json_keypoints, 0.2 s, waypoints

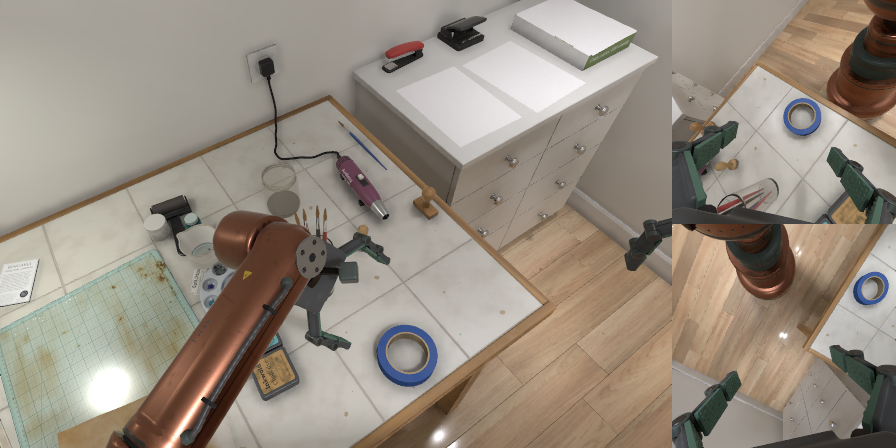R 510 23 1057, 0 0 -100, 0 100 0, 138. L 443 464 938, 23 -52 -83, -87 28 -41, 138. Camera 92 428 1617, 59 14 -80, 20 -98 -2
{"right": {"points": [510.1, 23.1, 1177.3, 509.8, -55.6, 1057.1, 510.1, 102.4, 1057.6]}, "left": {"points": [415.7, 526.3, 1037.4, 374.5, 486.5, 905.6, 511.3, 442.0, 971.1]}}

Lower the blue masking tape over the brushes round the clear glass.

{"right": {"points": [510.2, 22.7, 1176.9, 510.0, -55.9, 1056.7, 510.3, 102.1, 1057.1]}, "left": {"points": [393.3, 517.2, 994.1, 358.7, 440.8, 877.4, 505.5, 449.5, 935.2]}}
